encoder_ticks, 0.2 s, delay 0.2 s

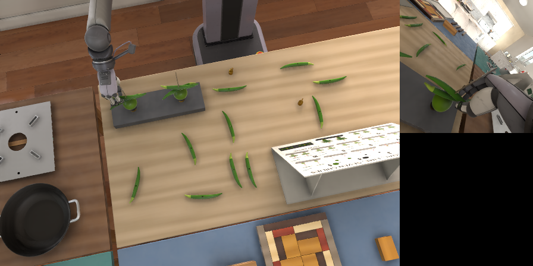R joints 143 86 37 78 -84 -50 2, 502 -512 130, 7 7 -100, 98 -19 5, 10, tips 12 26 105, 20 49 105, 4 49 106, -8 36 47. Torso joints 710. Base. Camera 984 -310 1109, -31 3 -95, 19 98 -3
3672,3032,2471,2936,1093,1476,2066,10,12,26,105,20,49,105,4,49,106,-8,36,47,710,0,0,2048

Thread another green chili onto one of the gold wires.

3674,3032,2473,2939,1090,1473,2069,20,13,23,105,20,54,105,4,55,106,-8,34,52,710,0,0,2048
